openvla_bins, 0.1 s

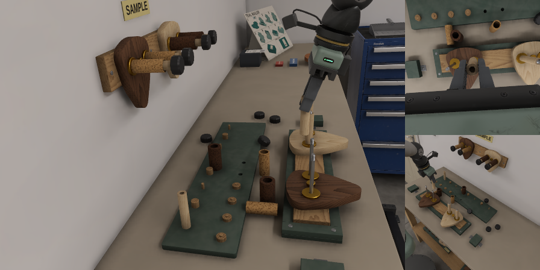R 214 -66 702, -22 85 48, 25 -43 87, 18. Base. Camera 482, -9 -90 -42

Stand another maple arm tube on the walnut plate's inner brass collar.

129 128 128 128 128 128 0 128 128 128
